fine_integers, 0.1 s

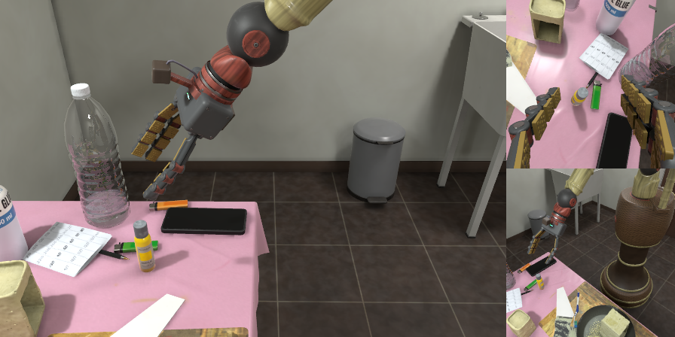R 636 528 219, 47 41 -78, 84 -46 27, 80. Camera 74 832 595, 62 -58 -52, -69 -72 -1
63586,52793,21862,-24150,-15756,-10055,7992

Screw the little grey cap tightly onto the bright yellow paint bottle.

63674,52820,21822,-24130,-15753,-10190,7993
